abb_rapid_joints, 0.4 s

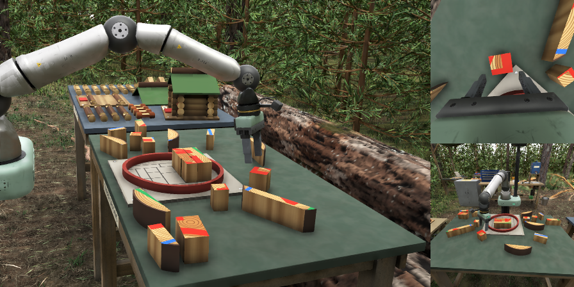R joints 2 58 -19 57 12 59 28, 738 -158 103, 12 -12 -99, -71 -70 0, 73. Torso joints 531. Base. Camera 170 -1289 497, 35 89 -28, 93 -36 4
MoveAbsJ [2.4,58.5,-18.6,56.7,11.9,58.6,28.4], vmax, fine, tool0;
g_MoveTo 72.9;
Set_torso [531.2];
Set_base [0.0,0.0,0.0];

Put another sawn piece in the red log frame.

MoveAbsJ [5.5,62.3,-16.9,49.2,11.8,61.0,23.5], vmax, fine, tool0;
